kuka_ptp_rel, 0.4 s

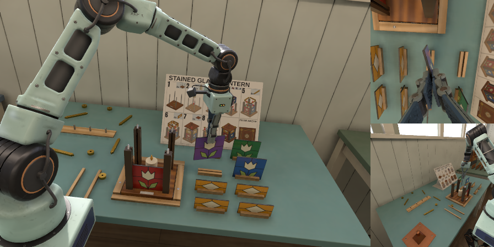R joints 17 41 -44 87 32 64 4, 422 -393 167, 3 0 -100, 95 31 3, 3. Torso joints 357. Base. Camera -325 -319 657, 86 2 -51, 7 -99 8

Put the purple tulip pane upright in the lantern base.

PTP_REL {A1 -0.30, A2 -3.37, A3 2.91, A4 0.65, A5 -4.49, A6 0.46, A7 -12.70}
GRIP(0.2)
